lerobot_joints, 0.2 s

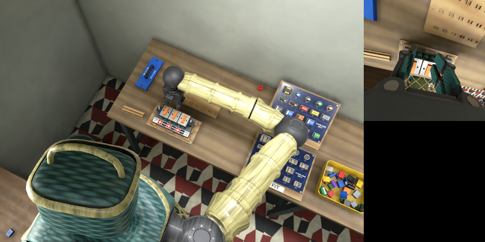R joints 73 26 89 110 74 88 91, 612 54 931, -1 0 -100, -11 -99 0, 44. Torso joints 786. Base. Camera 64 -168 2269, 33 11 -94, 34 -94 1
{"j1.pos": 73.3, "j2.pos": 26.3, "j3.pos": 89.2, "j4.pos": 110.2, "j5.pos": 73.5, "j6.pos": 87.7, "j7.pos": 90.6, "grip.pos": 40, "t1.pos": 785.5, "forward.pos": 0.0, "left.pos": 0.0, "turn_left.pos": 0.0}

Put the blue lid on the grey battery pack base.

{"j1.pos": 73.5, "j2.pos": 21.1, "j3.pos": 89.7, "j4.pos": 103.1, "j5.pos": 73.8, "j6.pos": 87.5, "j7.pos": 88.7, "grip.pos": 40, "t1.pos": 785.6, "forward.pos": -0.1, "left.pos": 0.0, "turn_left.pos": 0.0}
